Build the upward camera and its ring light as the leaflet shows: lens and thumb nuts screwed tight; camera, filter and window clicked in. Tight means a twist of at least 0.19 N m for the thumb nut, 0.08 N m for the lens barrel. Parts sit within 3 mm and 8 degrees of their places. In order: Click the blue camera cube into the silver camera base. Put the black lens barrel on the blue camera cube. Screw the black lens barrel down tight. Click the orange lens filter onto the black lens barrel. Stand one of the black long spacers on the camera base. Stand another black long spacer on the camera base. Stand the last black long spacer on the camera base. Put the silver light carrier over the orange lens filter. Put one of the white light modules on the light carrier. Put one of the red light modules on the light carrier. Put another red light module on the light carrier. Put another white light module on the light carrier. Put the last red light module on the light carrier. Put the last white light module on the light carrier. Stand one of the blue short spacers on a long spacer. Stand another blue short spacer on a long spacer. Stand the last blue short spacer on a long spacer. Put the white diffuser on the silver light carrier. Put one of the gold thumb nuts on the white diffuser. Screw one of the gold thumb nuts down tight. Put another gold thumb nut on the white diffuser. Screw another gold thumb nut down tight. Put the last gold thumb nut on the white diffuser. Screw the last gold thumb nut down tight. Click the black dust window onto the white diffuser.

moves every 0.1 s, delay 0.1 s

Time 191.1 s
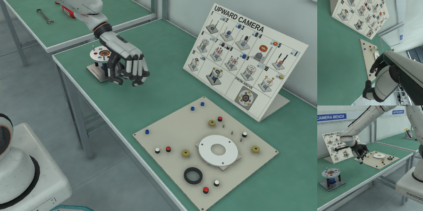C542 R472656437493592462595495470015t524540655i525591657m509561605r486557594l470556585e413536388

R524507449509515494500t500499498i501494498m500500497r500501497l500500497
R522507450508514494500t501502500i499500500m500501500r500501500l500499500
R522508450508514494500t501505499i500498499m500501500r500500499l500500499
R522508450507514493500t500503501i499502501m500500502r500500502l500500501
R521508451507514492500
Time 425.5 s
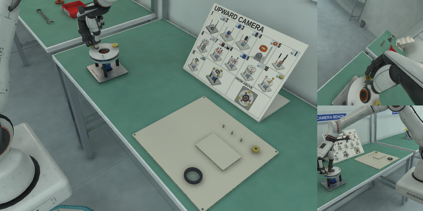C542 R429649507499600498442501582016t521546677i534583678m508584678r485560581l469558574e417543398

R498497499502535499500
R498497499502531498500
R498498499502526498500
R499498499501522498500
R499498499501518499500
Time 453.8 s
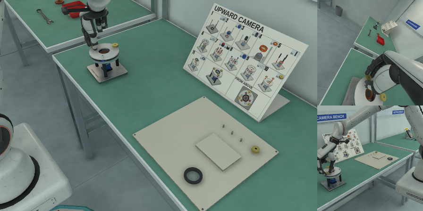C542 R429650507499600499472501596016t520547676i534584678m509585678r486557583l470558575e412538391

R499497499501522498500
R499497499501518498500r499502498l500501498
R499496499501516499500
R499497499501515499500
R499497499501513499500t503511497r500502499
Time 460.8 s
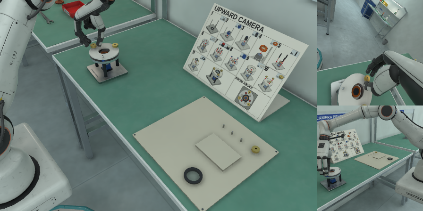C542 R430647508501600502400500509028t521542676i534592678m509591678r486557594l470555584e425564418

R500504498497476500500
hold
R500500498498499500500
hold
hold
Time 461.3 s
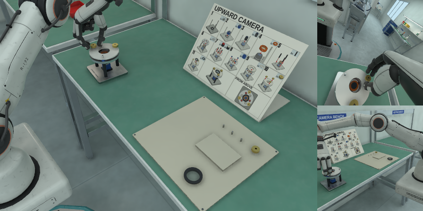C542 R430649508500600500402500479028t521542676i534592678m509591678r486557594l470555584e425574424

Rm500499500
Rt500503500i500496500m500496500
Rm500496500
R500499499500502499500i500496500m500495500
R499498499500514499500t500503500i500496500m500495500
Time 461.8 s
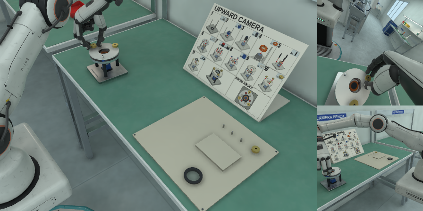C542 R430649508500600499402500481021t521545676i534588678m509587678r486557594l470555584e425574424

R499498498501528500500i500496500m500495500
R500497498501536500500t500498500i500496500m500499500
R501497498502539500500t501501500i499500500m500499499
R501497498502542500500t501507498i499499499m500497498r500500498l500501499
R501497497503543500500t501511498i499496499m500495498r500500496l501500496
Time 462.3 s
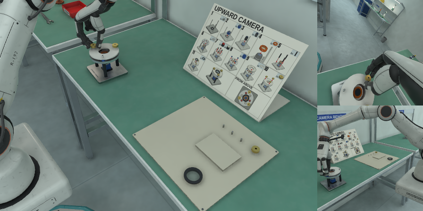C542 R429649508500600498410501544018t521545676i534585678m509585678r486557593l470555584e423554409

R500497497503543499500t501512497i499494498m500493497r500500496l501501496
R499497498502542499500r500500496l501501496
R499497498502538499500r500500496l501501496
R499496498502535499500m499493498r500500496
R499496498502530499500r500501496l500501497
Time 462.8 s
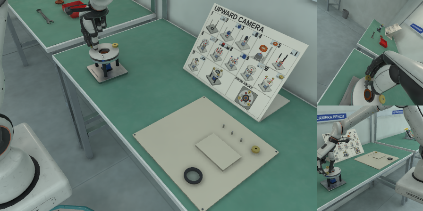C542 R429650507499600498466501594016t520547676i534584678m509584678r486557586l471557577e414539393

R498497499502526498500r499501496l500501497
R499497499501522498500
R499497498501518499500r499501497l500501497
R499497498501516499500
R499497498500515499500
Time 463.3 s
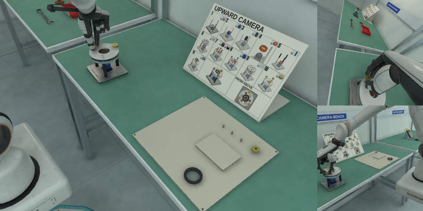C542 R429650507499600499506501600016t520547676i534584678m509584678r486558581l469559573e408535388

R499497499500513499500m500493497r500502499l500501499
R499497498500512499500
R499497498500513499500
R499497499500513499500t503510498r499502499
R499497499500513499500
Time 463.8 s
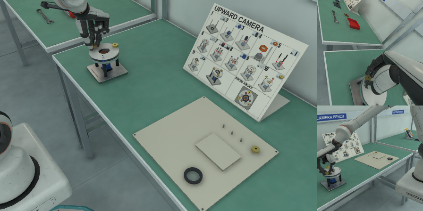C542 R429650507500600499530501595016t521547676i534584678m509584678r486560580l469560572e405535387

R499496499500515499500
R499496499500517499500
R499496499500520499500
R499496499501525499500
R498496499501531499500
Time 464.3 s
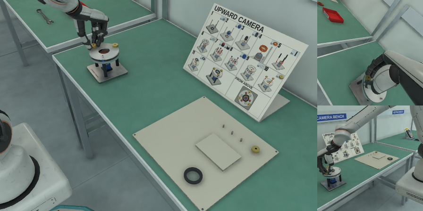C542 R430650507499600500563501578016t521547676i534585678m509584678r485561579l469560572e402535389

R497496499500536499500
R497497499500541499500
R497497499500543499500
R497498500499544499500
R497498500499544499500
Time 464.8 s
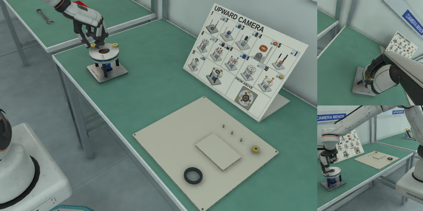C542 R429649507500600501599500512016t522548676i534585678m509584679r485561579l469560572e397544403

R498498500499542499500
R498498501499542500500t500509497i499493498m499491496
R499498501499541500500
R499499500499538500500
R499499500500535501500
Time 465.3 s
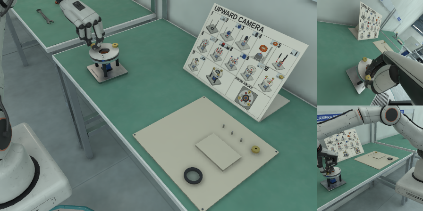C542 R429649508501600500579499438015t521548676i534585678m508584678r485561579l469560572e398565423

R500499499500532501500
R501498498500528501500
R501498498500521501500
R500499498500510501500
hold
